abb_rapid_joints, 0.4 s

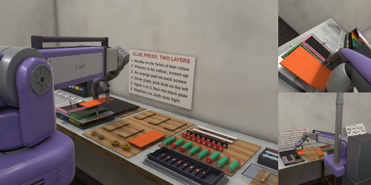R joints -24 87 89 35 -72 -75, 564 340 902, 5 0 -100, -1 100 0, 61, tips 15 8 122, 24 84 123, 6 84 123, -8 28 65, -17 31 57. Torso joints 633. Base. Camera -128 -519 1237, 71 65 -27, 68 -73 2
MoveAbsJ [-23.6,87.0,88.9,34.6,-72.0,-74.5], vmax, fine, tool0;
g_MoveTo 61.4;
Set_thumb [15.3,7.8,122.4];
Set_index [23.9,84.0,122.8];
Set_middle [6.2,84.4,122.7];
Set_ring [-8.1,28.3,65.2];
Set_little [-16.9,31.1,56.7];
Set_torso [633.0];
Set_base [0.0,0.0,0.0];

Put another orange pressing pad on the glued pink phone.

MoveAbsJ [-32.5,87.5,127.2,32.5,-67.1,-65.6], vmax, fine, tool0;
g_MoveTo 46.7;
Set_thumb [15.8,18.3,121.3];
Set_index [23.4,77.0,122.9];
Set_middle [6.0,77.1,121.7];
Set_ring [-8.3,28.3,63.8];
Set_little [-16.4,31.0,57.8];
